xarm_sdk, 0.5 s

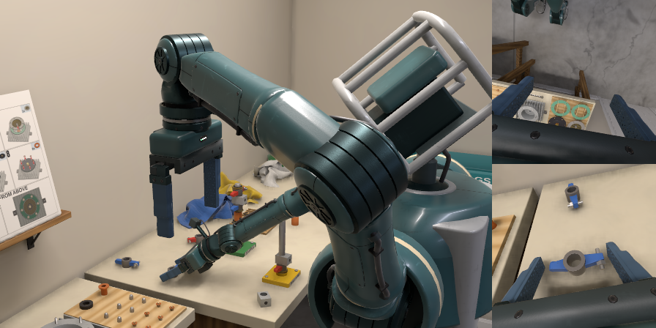R 743 -319 840, 82 12 -56, 14 -99 -1, 89. L 287 303 1308, 0 0 -100, 0 100 0, 110. Base. Camera -123 951 1605, 43 -86 -29, -90 -45 0
right.set_servo_cartesian([743.4, -319.3, 840.0, -178.8, -56.1, 7.1])
right.set_gripper_position(688)
left.set_servo_cartesian([286.6, 302.5, 1307.9, -180.0, 0.1, -179.9])
left.set_gripper_position(850)
base.move(0.0, 0.0, 0.0)

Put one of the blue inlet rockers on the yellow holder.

right.set_servo_cartesian([743.3, -319.1, 838.3, -178.8, -56.2, 7.1])
right.set_gripper_position(541)
left.set_servo_cartesian([286.4, 302.5, 1307.8, -180.0, 0.1, -179.9])
